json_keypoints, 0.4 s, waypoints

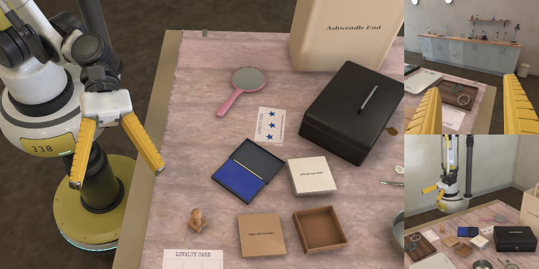R 485 266 239, 96 14 -24, 20 -95 23, 111. Camera 789 372 739, -60 7 -79, 14 99 -2
{"arm": {"points": [369.3, 249.2, 267.9, 471.8, 328.3, 224.0, 497.4, 203.5, 254.2]}}

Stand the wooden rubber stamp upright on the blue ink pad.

{"arm": {"points": [368.6, 249.0, 239.5, 471.0, 328.1, 195.5, 496.7, 203.3, 225.7]}}
